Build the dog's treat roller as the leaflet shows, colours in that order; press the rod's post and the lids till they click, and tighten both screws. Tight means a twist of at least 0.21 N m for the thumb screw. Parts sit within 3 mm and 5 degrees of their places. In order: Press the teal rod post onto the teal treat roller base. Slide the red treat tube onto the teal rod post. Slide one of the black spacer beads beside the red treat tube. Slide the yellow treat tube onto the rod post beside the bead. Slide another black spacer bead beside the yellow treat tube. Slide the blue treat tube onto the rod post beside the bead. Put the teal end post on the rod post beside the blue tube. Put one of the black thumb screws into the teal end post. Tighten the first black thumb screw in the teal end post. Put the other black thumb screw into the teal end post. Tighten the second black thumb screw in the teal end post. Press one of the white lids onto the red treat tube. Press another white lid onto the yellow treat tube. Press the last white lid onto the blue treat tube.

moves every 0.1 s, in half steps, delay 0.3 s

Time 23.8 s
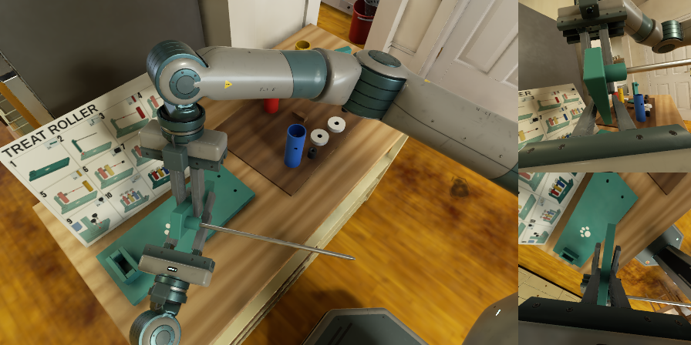C558 R468632312493595469598501478019e552592356 L471638327521487597598501479036e487680189

hold
hold
R504498499500500500520
hold
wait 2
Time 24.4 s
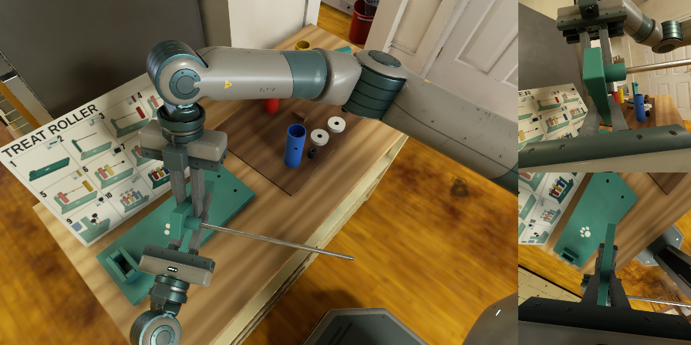C558 R468632312492595469598501478020e552592356 L471638327521487597598501478020e487681189

R505480507
R509446517
R511416526 L491500496494492499500
R512402530 L467510488483482495500
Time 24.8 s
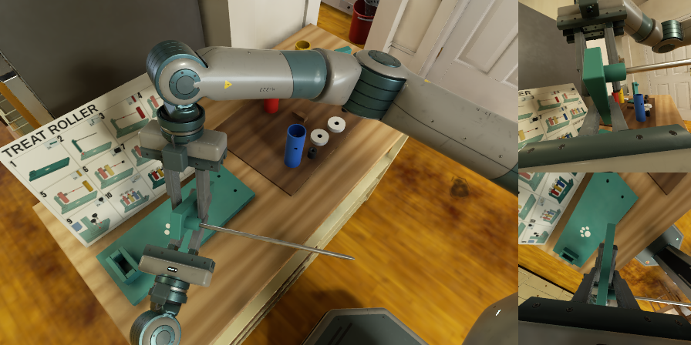C558 R468631312493595469598501479039e552592356 L471638327521487597598500478020e487681190

R511416524 L447518479474472493500e460456451
R507450513 L438522475472468491500
L438522475470466491500
R505496503 L436522475470466489500
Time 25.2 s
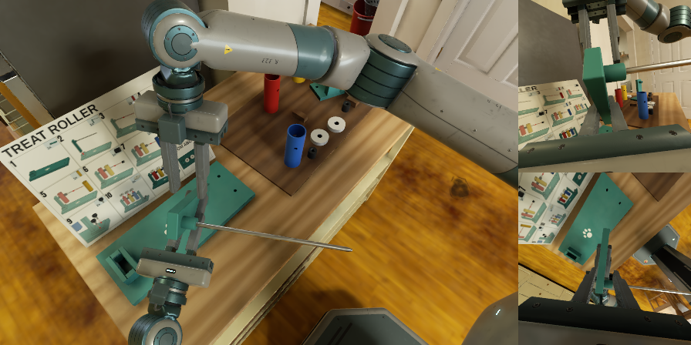C558 R469618317492595469598501478039e552585356 L467640326515493599599498485020e485678187

L434522474470464489500
L434524472470464489500
L436524471470464491500
L435524469470466491500
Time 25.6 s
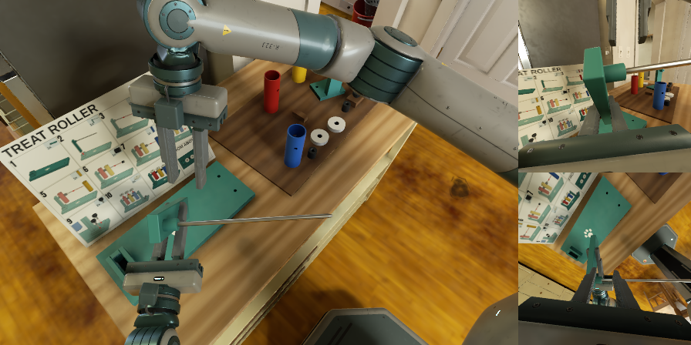C558 R469614318493595469598501479039e553581355 L456645322495511599599491506020e481674181

L435524469470466491500
L437522467470466489500
L439522469468464490500
R504498499 L441522466468464490500
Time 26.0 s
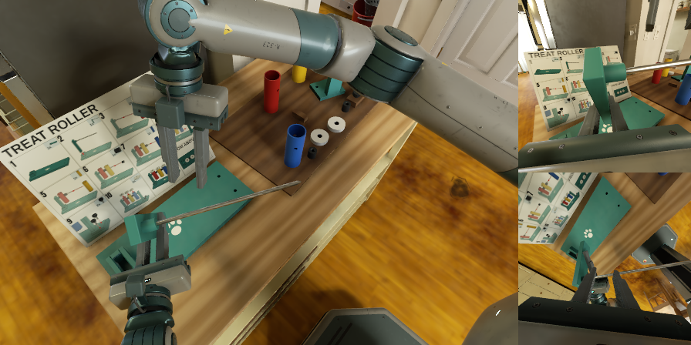C558 R470614318493595469598501478039e553581356 L444649316475530592595489529020e481675184

L441522466468466492500
L440522464470466491500
L442522464470466491500
L442522464470466489500
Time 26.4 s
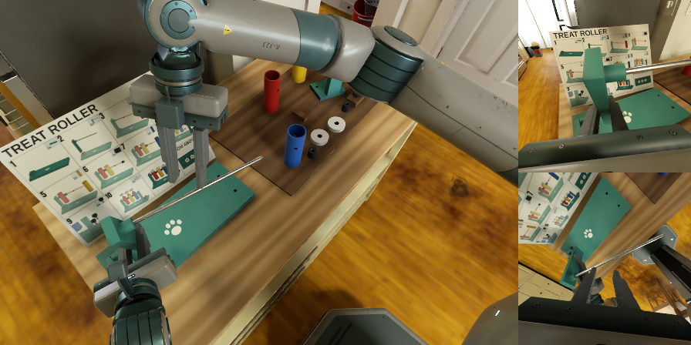C558 R470614318493595469598501478039e553581355 L430655310458550575584491553020e476671193

L454516470474472493500
hold
L495500493494494499500
hold
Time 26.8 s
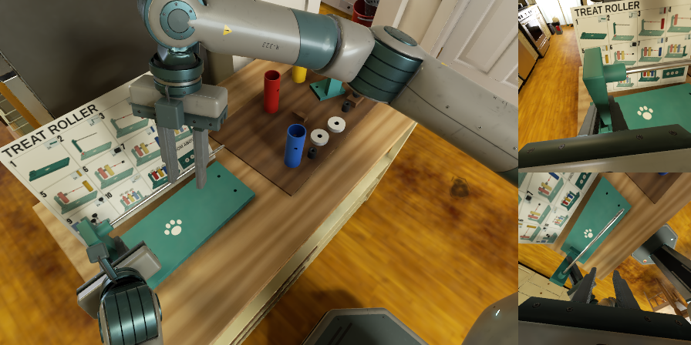C558 R470614318493595469598501478039e553581355 L421659304449564557573497569020e472667198

hold
hold
hold
hold
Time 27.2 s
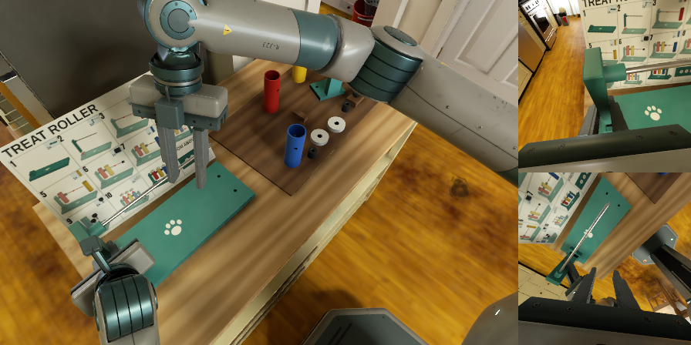C558 R470614318493595469598501478039e553581355 L418660303447567552569500572020e470665201

R504498501 L504494501
hold
L504494501
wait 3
L504498501
L505502503
L505506503500498500500
L505508503
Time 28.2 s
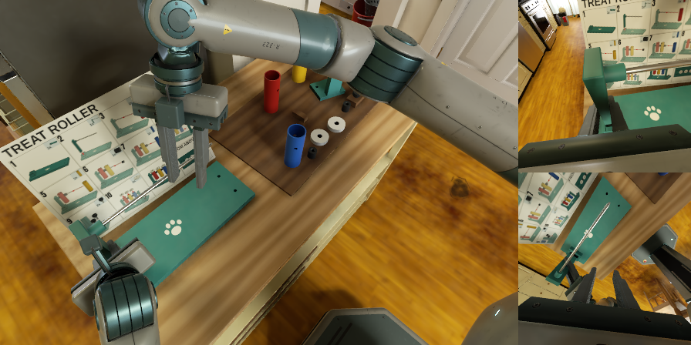C558 R470614318493595469598501478039e553581356 L419660303447567552570500572020e470665202

L504508501
L504510499
L504510499
L504510499
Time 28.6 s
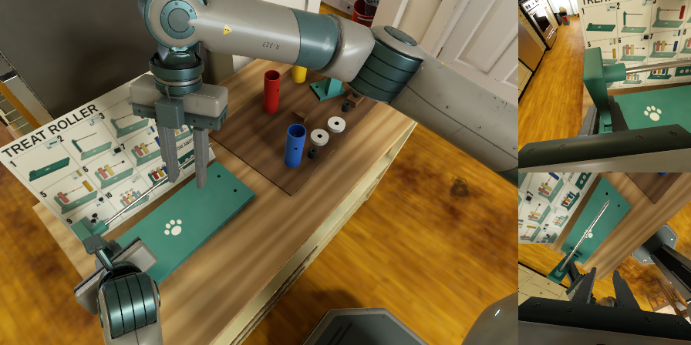C558 R470614318493595469598501478039e553581356 L419662304446567551569500572020e471666202

L504510499
L504510499
L504512499
L502516502
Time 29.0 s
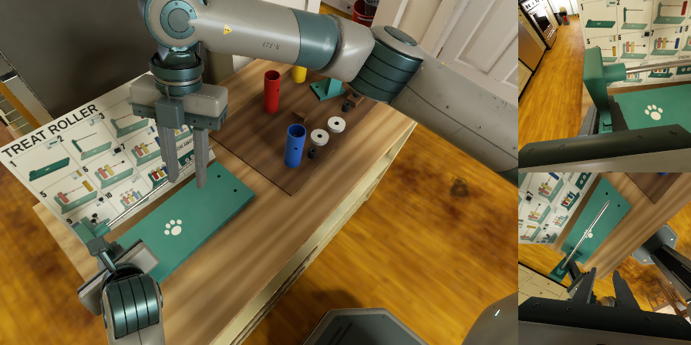C558 R470614318493595469598501478039e553581356 L419664304446567551569500573020e472667201

L502512502
L504508501
L504508501
L504510501
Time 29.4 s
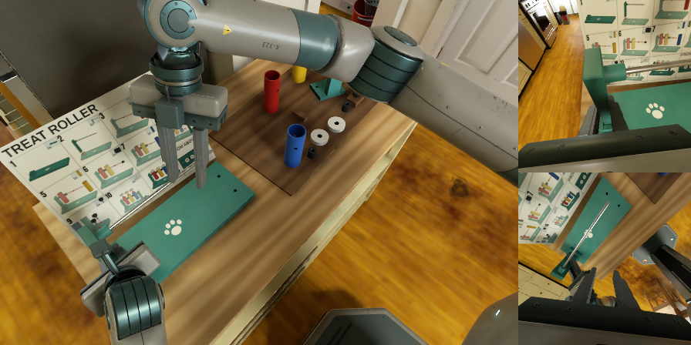C558 R469614318493595469598501478039e553581355 L419667304446567551569500573020e473668200

L504508501
L504504501
hold
hold
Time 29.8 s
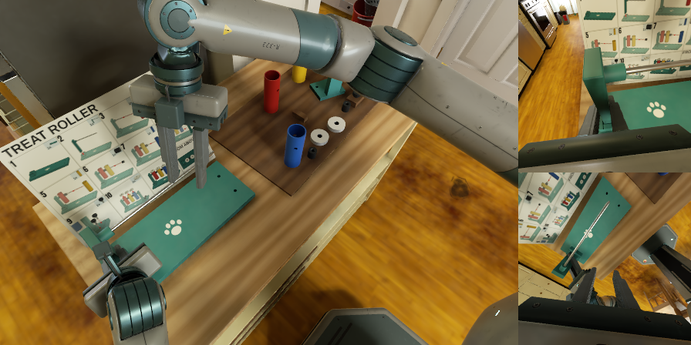C558 R470614318493595469598501479039e553581355 L419669304446567551569500573020e474669200

L502498502
L502500500
L502504500
L502506500
L502508500
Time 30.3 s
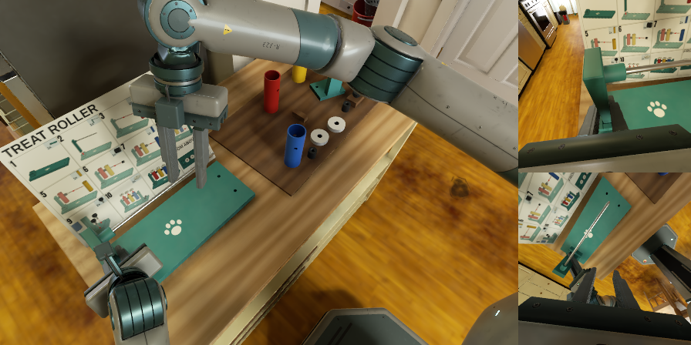C558 R470614318493595469598501478039e553581356 L419670304446567551569500573020e474669200

L502508500
L502512500
L502516500
L502522500
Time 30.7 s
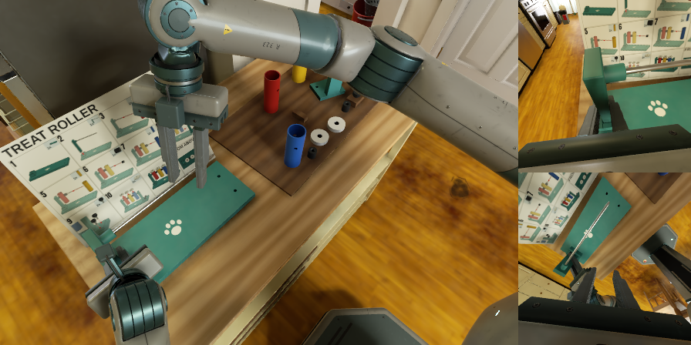C558 R470614318493595469598501478039e553581356 L419671303446567551569499573020e475670199

L502526500
hold
L502526502
hold
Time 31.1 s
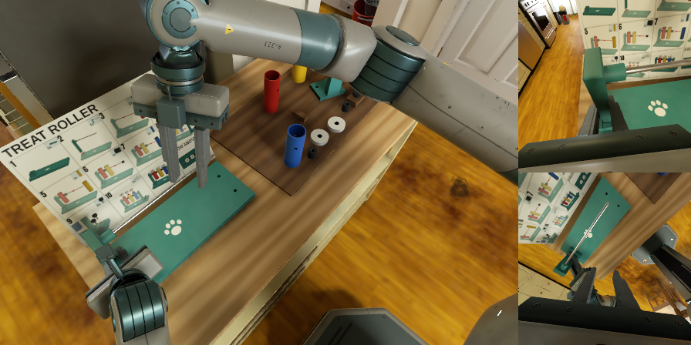C558 R470614318492595469598501478039e553581355 L419671303446567551569500572020e475670199

hold
R522514541513494502504 L502512502
R540528582527486503507 L504502501500500500520
R556538612536482505500 L504500501
R559538617538482505503 L506498499
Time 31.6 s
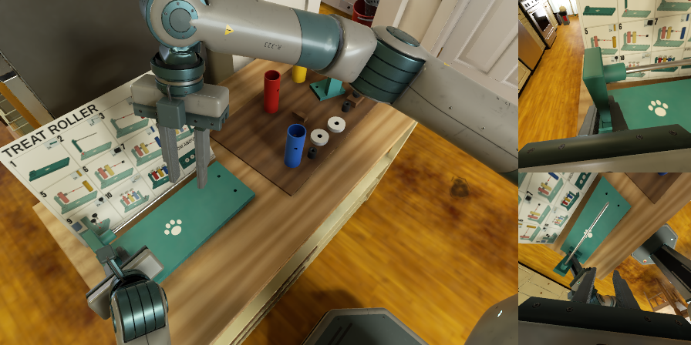C558 R470614318492595470598501479039e552581355 L419671303446567552569499572020e475670198

R563538616540482505500 L518486486500500500500
R562538614539482503503 L531480472
R560536615539480503500 L542478462
R556538616539480503504 L547476457
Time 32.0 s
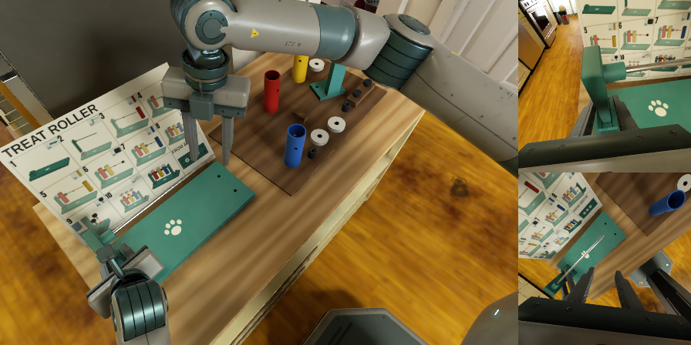C558 R478621338491599489599507490049e561582365 L419672304446567552569499572040e475670198

R556538616540482505500 L552470452
R556538616540482505503e572506549 L559464446
R556536616540482505500 L566456441
R556534616539482503503 L566456439
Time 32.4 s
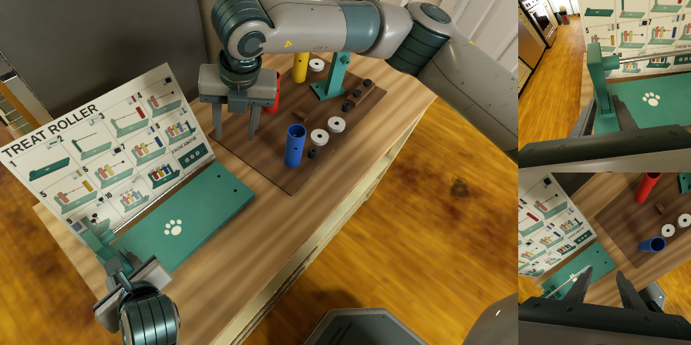C558 R489628358489599513599511504056e573582375 L426668297446567552569499572040e476670193

R556534614537482503500 L547468457
R556534614538482505503 L525484479
R554534614538480505500
R554534614540480505503
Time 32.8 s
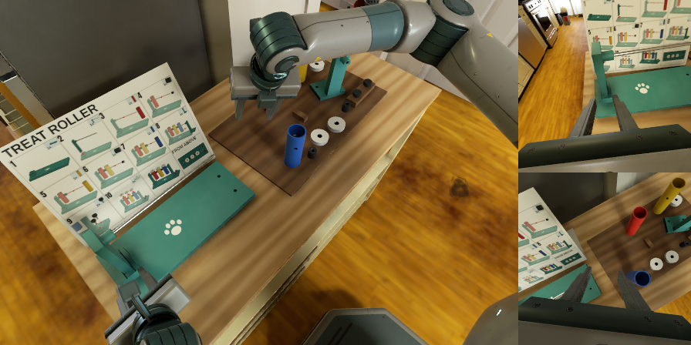C558 R499636381483591537597510520062e590585386 L438660285446566552569499572040e476669185

R554532612540482505500
R556532612540482505503e588528526
R555530610540482505500e592528521 Le501504506
R552528604537482503500e589526518
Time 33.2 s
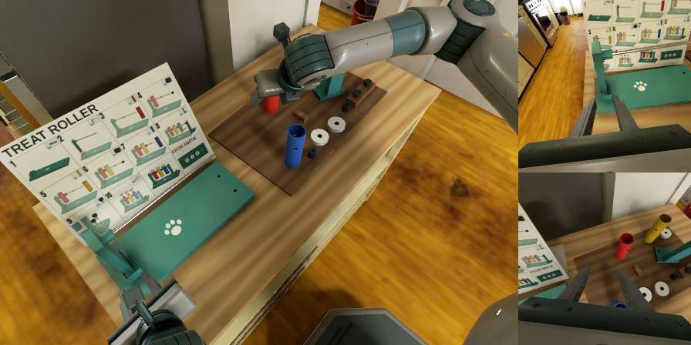C558 R507642400476581553594508532068e602588391 L438660285446567552569499572040e476669184

R536520571525488503500
R518508533513494502500
hold
R502498498
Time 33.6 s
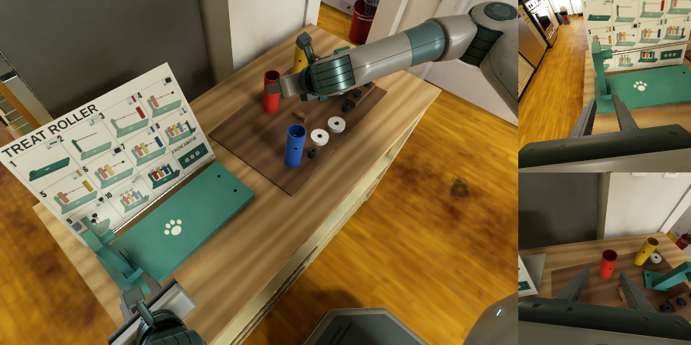C558 R517648419467567567590501543071e619593396 L439660285446567552569499572040e476669185

hold
hold
hold
R500498498
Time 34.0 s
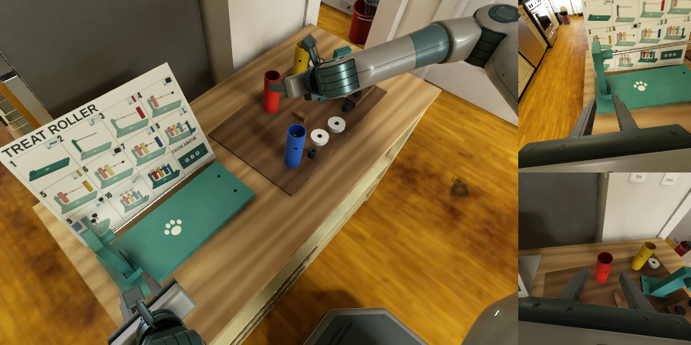C558 R518648421466564569589500545071e623594396 L439660285446567551569499572040e475670185

L499500496
hold
hold
L502498500
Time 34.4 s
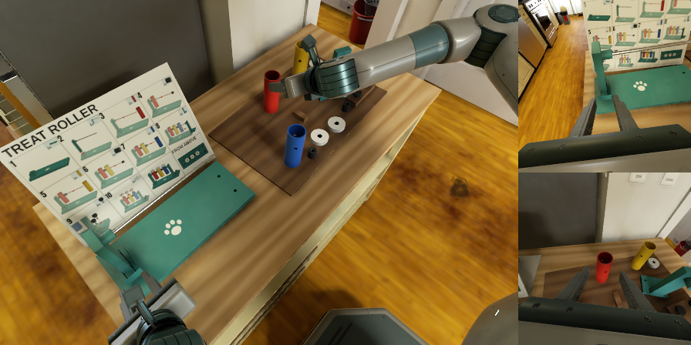C558 R518648421466564569590500545071e623594396 L439660285446567551569499572040e475670185

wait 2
R491512518500500500497
R481526538500500500494
R476538553
R474538556500500500497
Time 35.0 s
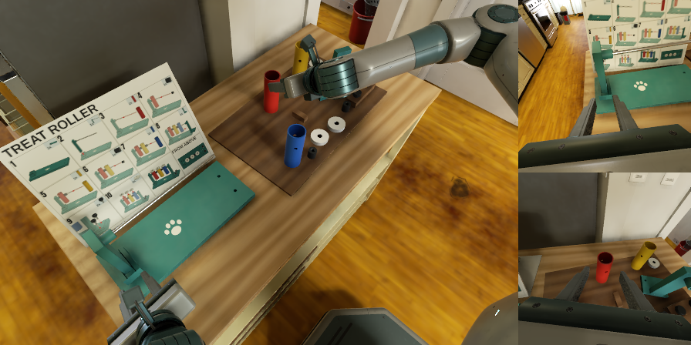C558 R518648421466564569590500545071e623594396 L438660285446567551569499572040e475670185

R474536556
R473534552
R480528545e479514496
R486522531
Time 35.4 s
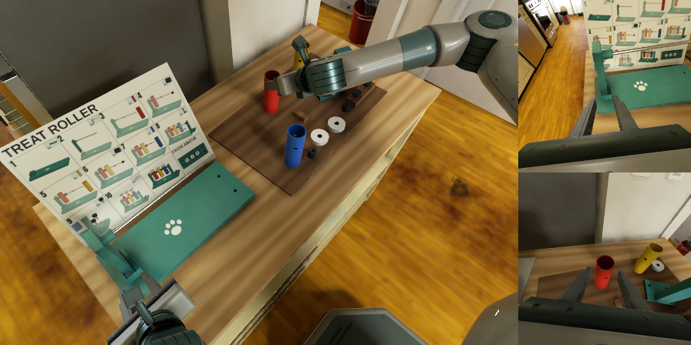C558 R513654430466565568590500544062e620598396 L438660285446567551569499572040e475670185

R491510518
hold
hold
hold
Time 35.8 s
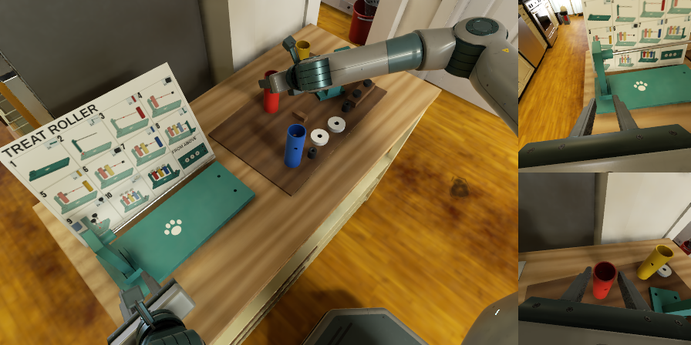C558 R509660438466565568590500544062e616601395 L438660285446567551569499572040e475670185

R502498500500500502460
R502498500500500502460
R504498499500500500460
R502498498500500500490
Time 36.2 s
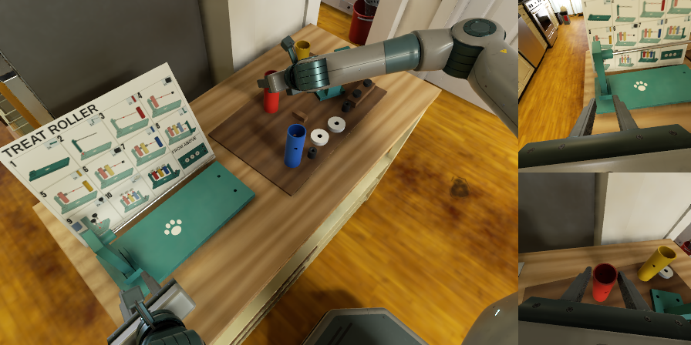C558 R509661439466565568590500544062e615601395 L438660285446567551569499572040e476670185

R502498498500500500490
R502498498500500500490
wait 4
R502476500
R501454496500498500500
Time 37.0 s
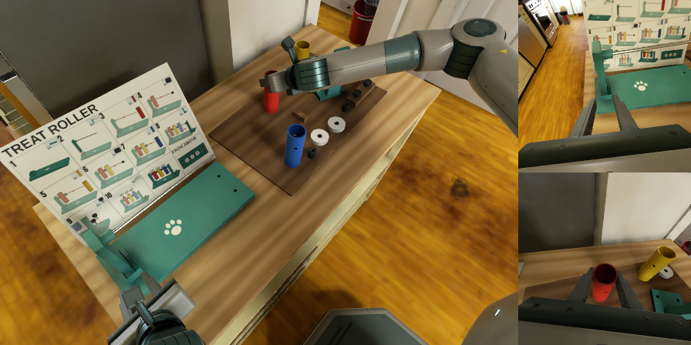C558 R509661439466564569590500544049e616601395 L438660285446567551569499572040e476670185

R493430483500490502500
R485426466500480500500
R475442446500470500500e519468503
R469464433500460500500
R465484423500456500500
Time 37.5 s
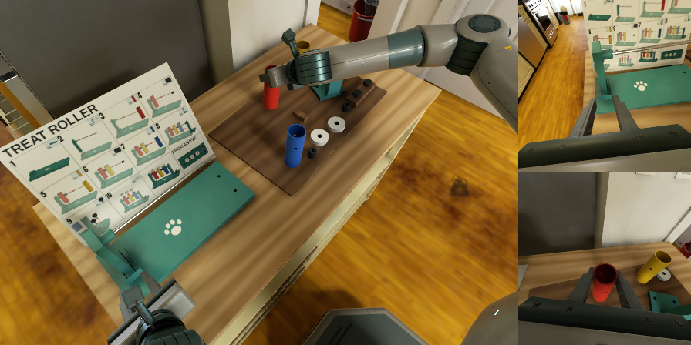C558 R508654438465564568589500546049e617598395 L438660285446567551569499572040e476670185

R464490419500454500500
R464490417500454500500
R466490419500452500500e514490501
R468490418500452502500e508490500
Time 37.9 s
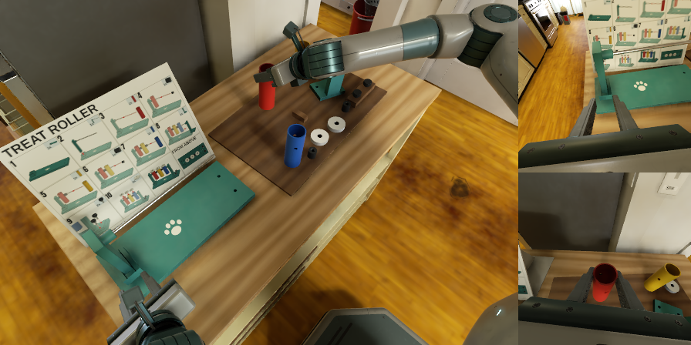C558 R503647428451564559577500564049e621594396 L438660285446567551569499572040e476669185

R468490418498452502500
R468490417498454500500
R468490417498454500500
R468490417500452500500e489486498
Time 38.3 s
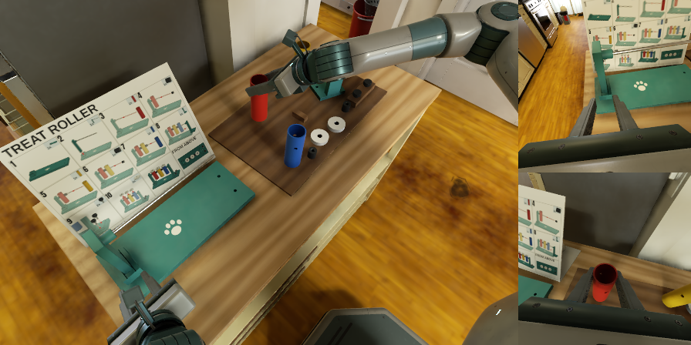C558 R496646413436564542555499584049e624593396 L438660285446567551569499572040e476669185

R470490416500452500500e485480497 L502498498
R470490416500454500500
R472490416500454500500
R472490418500454500500
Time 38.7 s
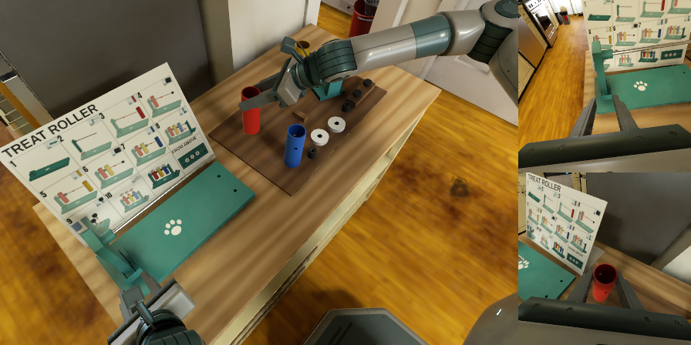C558 R490644397426564519525500597049e623590396 L438660285446567551569499572040e476669185

R474490417500454500500
R474490415500452500500
R476490415500452500500
R476490415498452502500
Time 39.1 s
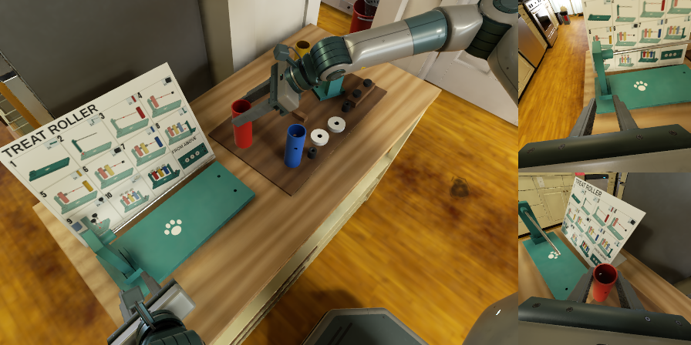C558 R484643382424565498497500600049e619588395 L438660285446567551569499572040e476669185

R477490419498456502500
R485492444498470502500
hold
hold
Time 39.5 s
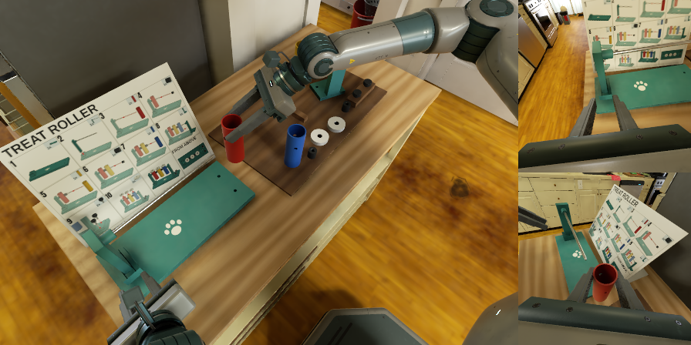C558 R479641367428565476468500595049e612592394 L438660285446567551569499572040e476669185

hold
hold
R502498498
R499498494502500500500
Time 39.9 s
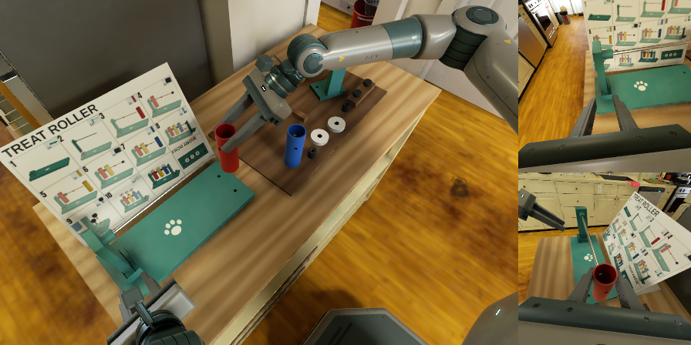C558 R478641362430564468459501591049e610594394 L438660285446567551569499572040e476669185

R496498491
R496498489
R496498489
R496498489e487494496
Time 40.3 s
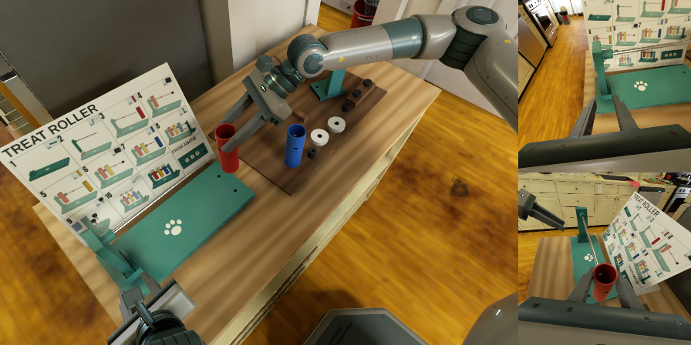C558 R477641361430564469459500591049e609594394 L438660285446567551569499572040e476669185

R496498489
R494498489
R493498487
R494498489
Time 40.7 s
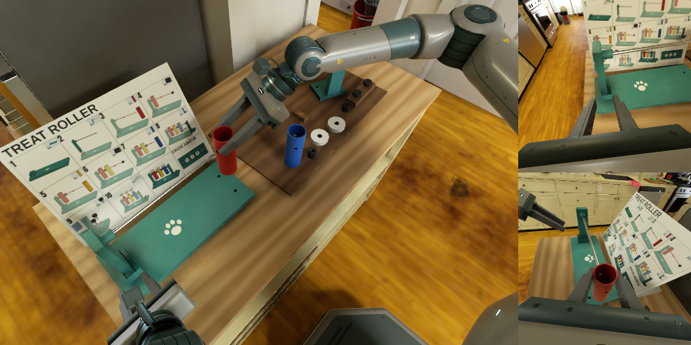C558 R476641360430564469459500591049e608593393 L438660285446567551569499572040e476669185

R494498489
R494498489
R494498489
R494498489
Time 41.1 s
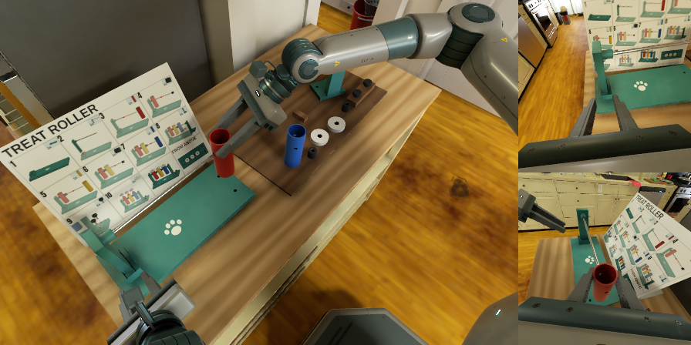C558 R475641358430564469459500591049e606592393 L438660285446567551569499572040e476669185

R494496491
R497496493
hold
R502498498
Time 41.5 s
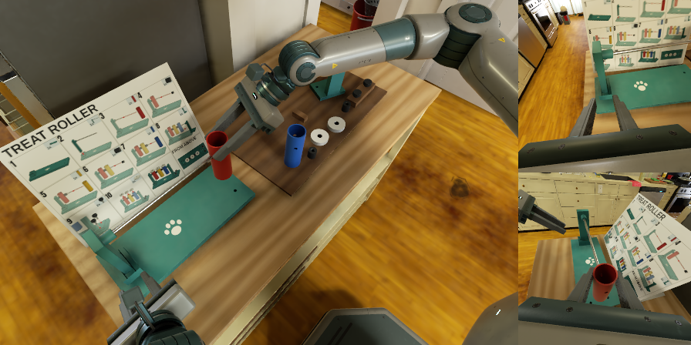C558 R473641356430564469459500591049e605592392 L438660285446567551569499572040e476669185

hold
R502498500500498500500
hold
hold
hold
